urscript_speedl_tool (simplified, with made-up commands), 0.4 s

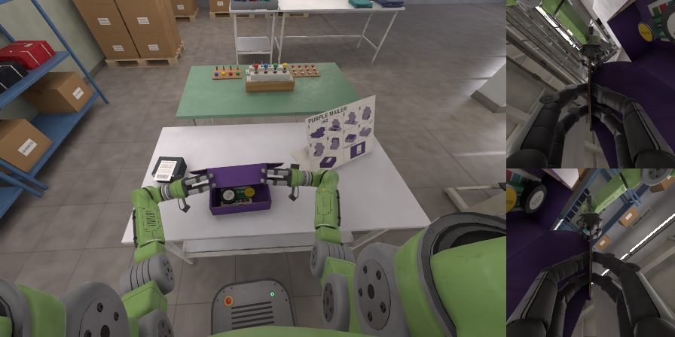R 38 569 393, -99 -12 1, 8 -73 -68, 0, tips 19 -5 145, 18 7 146, -18 5 145, -18 -7 146. L -151 569 373, 96 -12 24, -8 72 69, 0, tips 18 4 145, 18 -8 146, -18 -6 146, -18 6 146. Base. Head -7 53. Camera 767, 0 80 60, 100 0 0

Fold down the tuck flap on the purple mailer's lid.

right: speedl(in_tool([-0.001, -0.011, 0.001, -0.04, -0.02, -0.23]), a=5)
right: rq_move(254)
right: set_thumb([0.000, 0.000, 0.000])
right: set_index([0.000, 0.000, 0.000])
right: set_middle([0.000, 0.000, 0.000])
right: set_ring([0.000, 0.000, 0.000])
left: speedl(in_tool([0.001, 0.011, -0.001, 0.05, 0.00, 0.24]), a=5)
left: rq_move(255)
left: set_thumb([0.000, 0.000, 0.000])
left: set_index([0.000, 0.000, 0.000])
left: set_middle([0.000, 0.000, 0.000])
left: set_ring([0.000, 0.000, 0.000])
set_base([0.000, 0.000, 0.000])
set_head([0.00, 0.00])
